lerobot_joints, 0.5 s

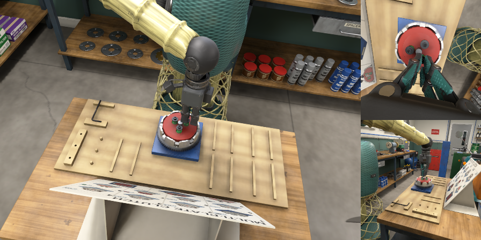R joints 129 20 66 104 -56 -75 -16, 650 63 126, 0 0 -100, -100 5 0, 8. Torso joints 471. Camera 1171 104 752, -62 -8 -78, -23 97 8
{"j1.pos": 129.1, "j2.pos": 20.1, "j3.pos": 65.6, "j4.pos": 103.7, "j5.pos": -55.5, "j6.pos": -75.2, "j7.pos": -16.3, "grip.pos": 7, "t1.pos": 471.2}

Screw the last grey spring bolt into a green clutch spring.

{"j1.pos": 137.1, "j2.pos": 15.9, "j3.pos": 54.9, "j4.pos": 102.8, "j5.pos": -46.5, "j6.pos": -68.1, "j7.pos": 33.0, "grip.pos": 0, "t1.pos": 470.1}
